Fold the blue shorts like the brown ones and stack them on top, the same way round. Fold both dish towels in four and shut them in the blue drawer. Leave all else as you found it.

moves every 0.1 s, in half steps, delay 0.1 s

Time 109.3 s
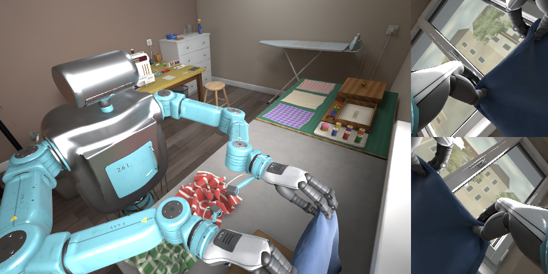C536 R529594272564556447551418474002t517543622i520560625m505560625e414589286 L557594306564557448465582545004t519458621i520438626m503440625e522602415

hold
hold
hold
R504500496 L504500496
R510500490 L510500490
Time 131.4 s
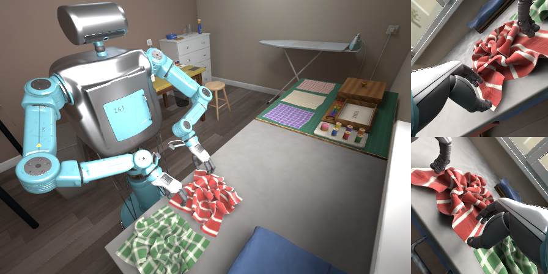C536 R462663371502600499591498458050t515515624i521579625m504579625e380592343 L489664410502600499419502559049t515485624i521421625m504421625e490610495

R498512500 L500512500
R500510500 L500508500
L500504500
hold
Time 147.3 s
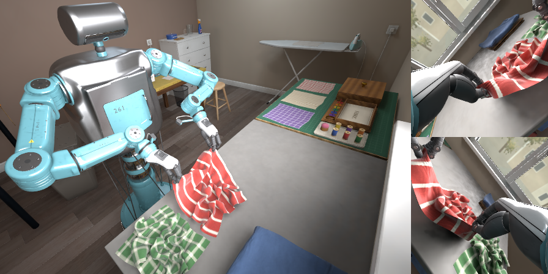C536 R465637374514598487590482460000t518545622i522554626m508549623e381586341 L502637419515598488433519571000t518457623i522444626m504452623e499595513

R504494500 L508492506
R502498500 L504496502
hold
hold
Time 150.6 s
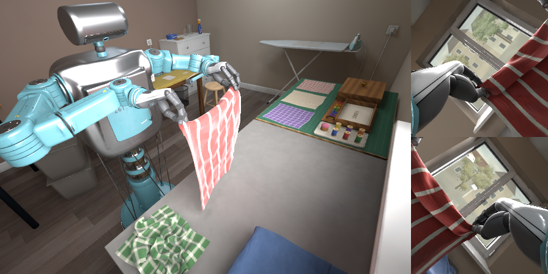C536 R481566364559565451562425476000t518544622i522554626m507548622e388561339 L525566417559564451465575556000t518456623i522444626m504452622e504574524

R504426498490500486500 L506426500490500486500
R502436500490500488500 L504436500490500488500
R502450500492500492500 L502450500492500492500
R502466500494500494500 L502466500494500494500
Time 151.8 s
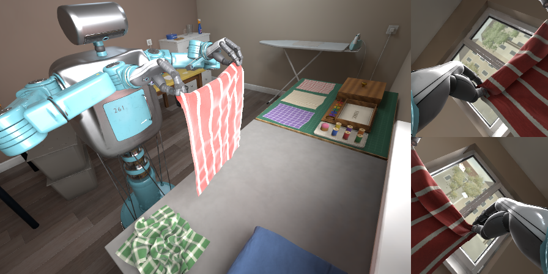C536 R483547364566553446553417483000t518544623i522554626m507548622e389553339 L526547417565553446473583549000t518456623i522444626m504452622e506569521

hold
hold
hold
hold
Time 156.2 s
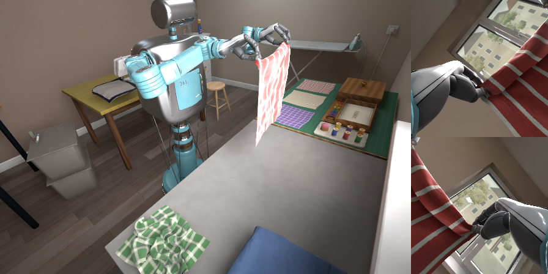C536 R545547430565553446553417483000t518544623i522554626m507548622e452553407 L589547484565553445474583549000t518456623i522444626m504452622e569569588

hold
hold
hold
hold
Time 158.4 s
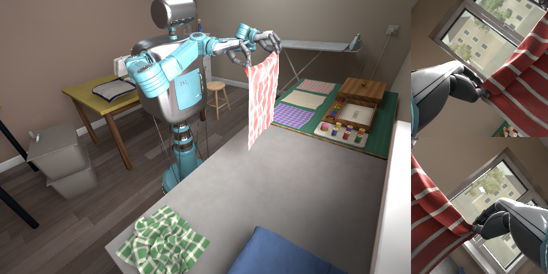C536 R538556438552573457568433470000t518544622i522554626m507548622e454553408 L582559492552574457458566562000t518456623i522444626m504452622e568566593

R474530524518500522500 L472536522518500520500
R472532524516500520500 L472536522518500520500
R470536524516500520500 L470538526516500520500
R470538524516500520500 L470538526516500520500
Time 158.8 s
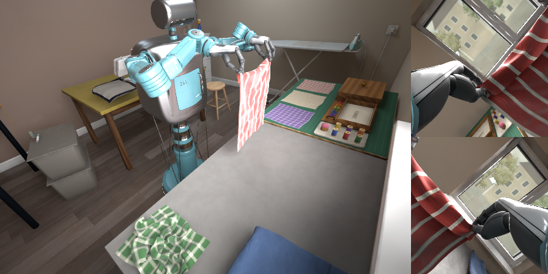C536 R531563444541585467577449463000t518544622i522554626m507548622e455553408 L575567497541585467449551569000t518456623i522444626m504452622e568565594

R478538518514500518500 L478538518516500518500
R490538508512500514500 L490536506512500514500
R512536492506500506500 L512536490504500506500
R530534476498500498500e490518494 L530532476498500498500
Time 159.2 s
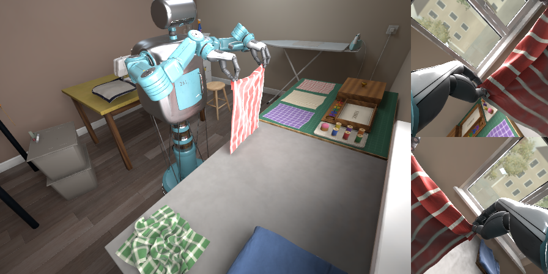C536 R527571447531592475583461459000t518545622i522555626m507548622e456556408 L571575500531592475444539573000t518456623i522444626m504452622e567565595

R536530470494500494500 L536532470496500494500
R536530468494500494500 L536530470494500494500
R536530470496500492500 L536528470494500494500e500514494
R536528470496500492500 L536528470494500492500
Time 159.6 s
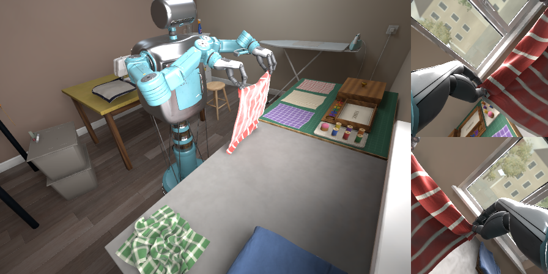C536 R535578441534590472581457460000t518545622i522555626m507548622e455560408 L579582494534590472445543572000t518456623i522444626m504452622e567570594

R536526470494500494500 L536528470494500492500
R536528470494500494500 L536528472494500494500
R536528472496500494500 L536528472494500494500
R534530472496500494500 L534528472496500494500
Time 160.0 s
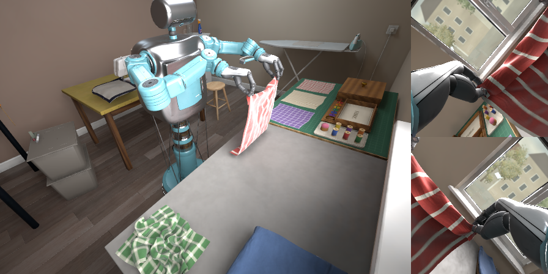C536 R543584434538587469579452462000t518544622i522555626m507548622e454565407 L587588488538587469447548570000t518456623i522444626m504452622e567574591

R532530472496500494500e498514500 L532532472496500496500
R532534472 L532534472
R532534474498500498500 L532536474498500498500
R532536476498500498500 L532534474498500496500
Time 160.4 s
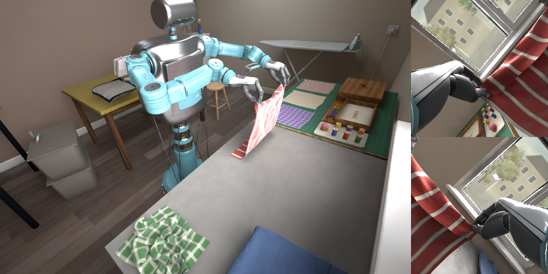C536 R550591428540585467577449463000t518544622i522554626m507548622e454569408 L594595482540585467448551569000t518456623i522444626m504452622e567578587

R530536476498500496500 L530536476
R530538474 L530536476498500498500
R530538474498500498500 L530538476498500498500
R530538474498500498500 L530540476498500498500
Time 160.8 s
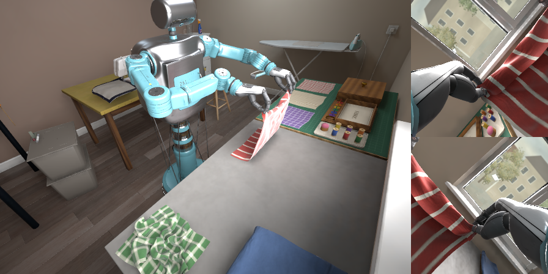C536 R557598423542584465577447463000t518544622i522554626m507548622e455573409 L601602476542584466449553568000t518456623i522444626m504452622e567583583

R530536476e508514508 L530538474498500496500e500514478
R530536476498500498500e510512508 L530536474
R530536474e512512510 L532534474
R532536474 L532536474
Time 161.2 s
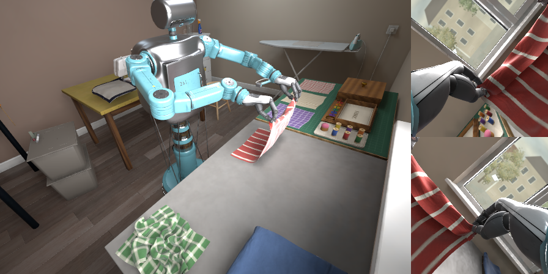C536 R564606417543583464576446464000t518544622i522554626m507548622e457577411 L607610471543583465450554568000t518456623i522444626m504452622e567586578

R532534474 L532536474
R532536474502498500500 L530536474500500502500
R530536474 L530536474
R530536474 L532534474
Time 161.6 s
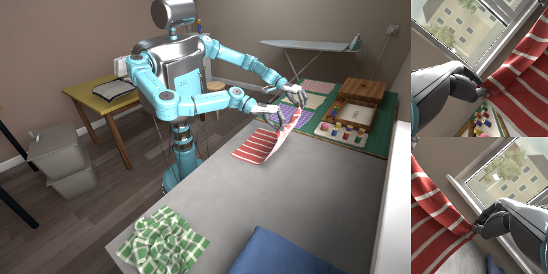C536 R571614412543583465576446464000t518544622i522554626m507548622e461580414 L614618465542584465450554568000t518456623i522444626m504452622e566589571

R530536474 L532536476
R532534476502500502500 L530536476500500500500
R530534476 L530536476502500502500
R530534476504502504500 L530534476504500504500
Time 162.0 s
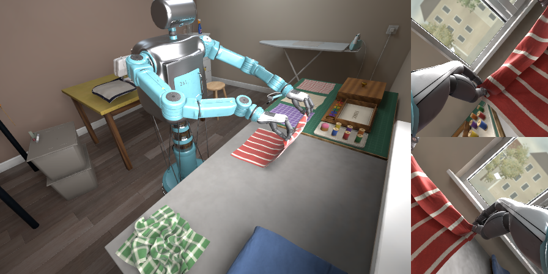C536 R577622406542584466577447464000t518544622i522554626m507548622e466583419 L621626460542584465450553568000t518456623i522444626m504452622e565592563

R524532478504502504500 L526528480504500504500
R520524484504500504500 L520522484504500504500
R512516490 L512514490
R508508494 L506508492502500502500
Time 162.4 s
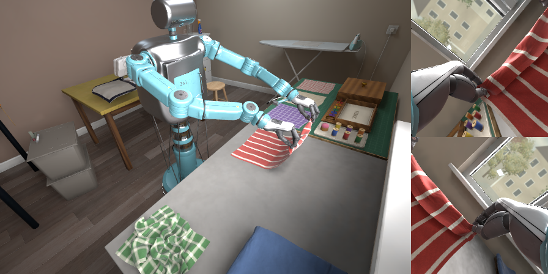C536 R582628403539586468578451462000t518544622i522554626m507548622e472584425 L626632456539586468448550570000t518456623i522444626m504452622e564591554

L504504496
L502500498
hold
hold
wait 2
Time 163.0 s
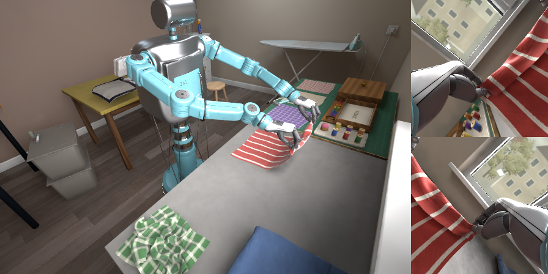C536 R583629402539586468578450462000t518544622i522554626m507548622e473584427 L626633455539587468448549570000t518456623i522444626m504452622e564590552

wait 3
R498500502502500502500 L496500502500500502500
R492502504502500504500e498488492 L492502504502500502500
R486502508504500506500e492488486 L486502510504500504500
R478502512506500508500 L480502512506500508500
R470504518510500512500 L474504518508500512500
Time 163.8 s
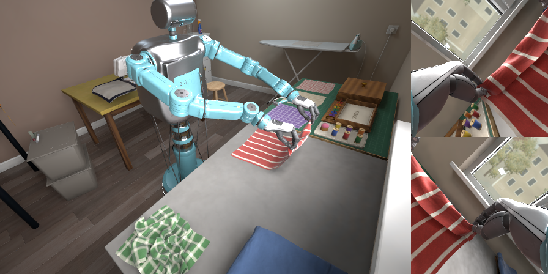C536 R581629403537588470579453461000t518544622i522555626m507548622e472582425 L625633456537588470447547571000t518456623i522444626m504452622e565590553

R466506522512500514500 L468506520510500514500
R464508526512500516500 L466508526512500514500e512480524
R464510526512500516500 L464510526514500514500
R464512526512500516500 L468508526512500516500
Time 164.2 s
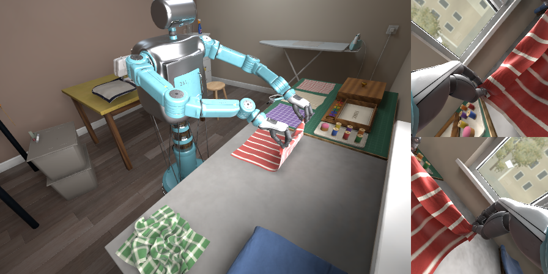C536 R574630408529593476583464458000t518545622i522555626m507548622e468581420 L618634461529593476443537574000t518456623i522444626m504452622e567587558

R464514528514500516500 L468510524512500518500
R466514528514500516500 L468510524514500516500
R466514528514500516500e492490490 L470512526514500516500
R466516528514500516500 L470512526512500516500
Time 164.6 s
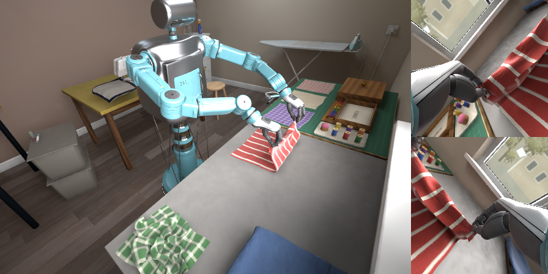C536 R566633414518597485587477455000t518545622i522555626m507548622e465580417 L611637466518597485439523576000t518456623i522444626m504452622e568585562

R468516526512500516500 L470514524512500516500
R468520526512500518500 L470516524514500516500
R468520526514500518500 L472516524514500516500
R468520526514500516500 L472516524514502518500
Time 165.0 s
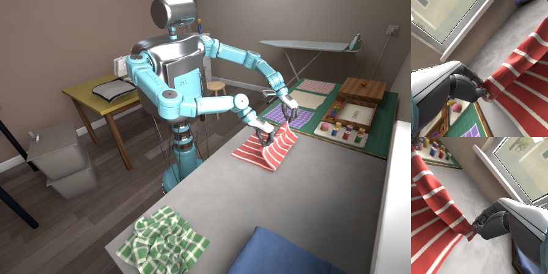C536 R558637420506600494589492454000t518545622i522555626m507548622e463579416 L604640472507600494438509578000t518456623i522444626m504452622e568583564

R470520526514500516500 L472518522514500518500
R470524526514500518500 L472520522514500516500
R470526526516500518500 L472522522514500516500
R470526526514500518500 L474524522514500518500
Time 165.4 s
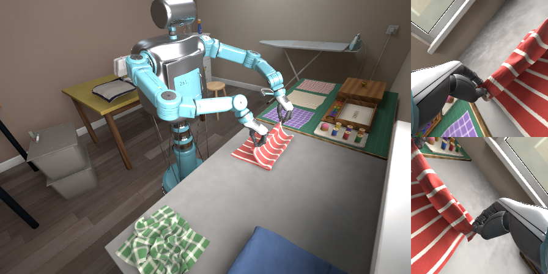C536 R551642426494600504588507454000t518545622i522555626m507548622e462580416 L597644477495600504438493578000t518456623i522444626m504452622e569583565

R470526524514500518500e500502500 L474526522514500518500
R472528524514500518500 L474526522514500518500
R472528522516500518500 L474526522516500518500e500498492
R474530522516500518500 L474526520516500518500
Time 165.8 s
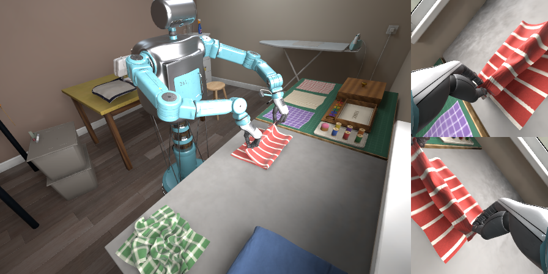C536 R544648432481597515587523456000t518545622i522555626m507548622e462582416 L591649483482597514440477576000t518456623i522444626m504452622e568584564

R474530520514500516500 L476526518514500518500
R478528518512500516500 L478524518512500516500
R484522514510500512500 L484518514510500512500
R490514508508500508500 L490514510508500508500
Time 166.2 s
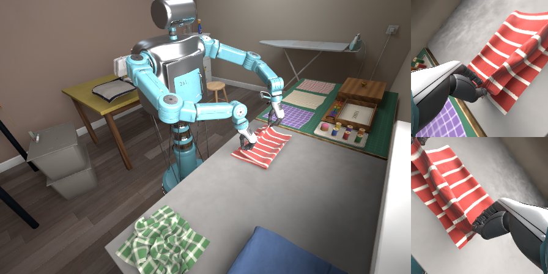C536 R538654436470592525583538459000t518545622i522555626m507548622e463585418 L585654487470592524444462573000t518456623i522444626m504452622e568585562

R492510504504500506500 L492510506
L496504502502500502500
hold
hold
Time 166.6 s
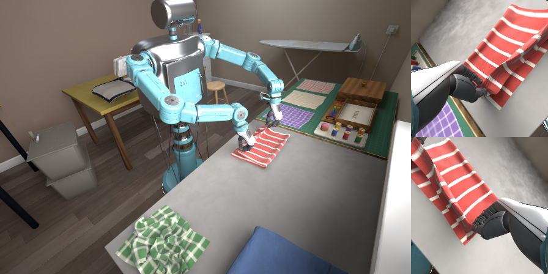C536 R536656438466590528581543460000t518545622i522555626m507548622e463586419 L583656489466590528445457572000t518456623i522444626m504452622e568586561

R500500500
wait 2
R500502502500500498500 L500502502498500498500
R500506502498500496500 L498506502496500496500
R498512502494500492500 L498512504494500492500
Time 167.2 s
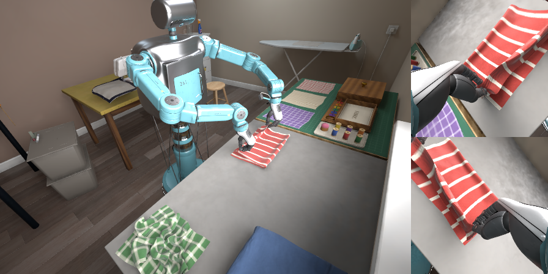C536 R537656438466590528581543460000t518545622i522555626m507548622e463586419 L583656489466590527445458572000t518456623i522444626m504452622e568586562

R498516502490500488500 L494516506490500488500
R496520504486500484500 L494518508488500484500
R496522504484500480500 L494520506484500480500
R494524506484500478500 L494522506482500478500
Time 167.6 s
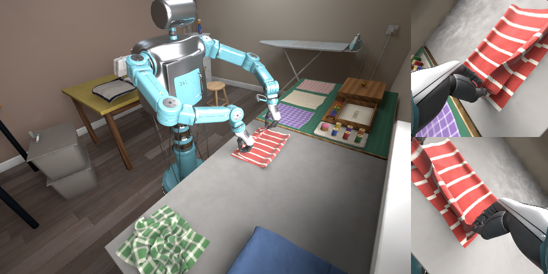C536 R536659438474594521584533458000t518545622i522555626m507548622e460588417 L583659490474594521442467574000t518456623i522444626m504452622e567587567

R494522504482500478500 L492520504482500478500
R494518506482500478500m498493496e480516496 L494518504482500478500
R496514504482500478500t503533480e480514498 L494516506482500480500
R496508504488500484500t501525487i497478489m498496498 L496508504486502486500t501474487i497523490m501504498
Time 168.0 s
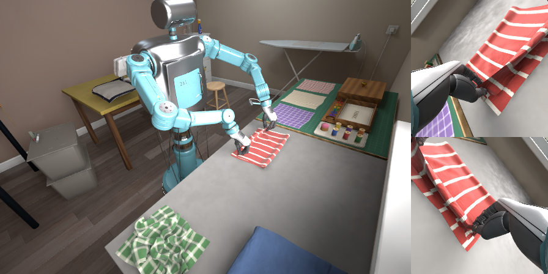C536 R536664439490599509588513455000t518545622i522555626m507548622e455592416 L582664490490599509438487577000t518456623i522444626m504452622e565591575

R496504502492500490500t499507497i499491496m498503501 L498502502492500490500t498492497i498510496m501497501
R496504500t497491502i499504499m498512503 L498502502496500494500t497509501i499498499m500489503
R496504502496500496500t497492502i499501499m499510504 L496502502496500496500t497507502i499500499m500491503
R496502502496500496500t496485502i498506498m499515503 L496502502496500496500t497514501i499495499m500486502
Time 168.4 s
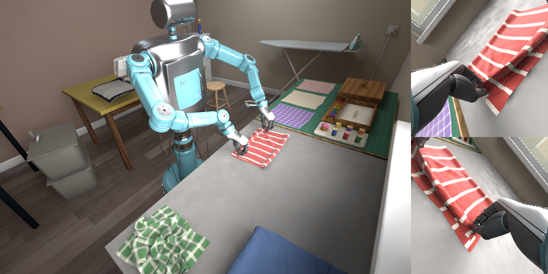C536 R536665439498600502589502454000t518544622i522557626m505550623e453594416 L582665490498600501438498578000t518457623i522443626m504449623e564593578

R496500504496500496500t497490502i499503500m500506502 L498502504496500494500t498507501i500497500m500494501
R496500502496500496500t498487500i500507500m500507500 L498500504t499508500i500493500m500493500
R496500502t500497500i500502501m500501500 L496500504498500498500t500502500i500498500m500499500
R496500502498500498500t501495499i501507500m500506499 L496500504498500498500t500506500i500493500m500494500
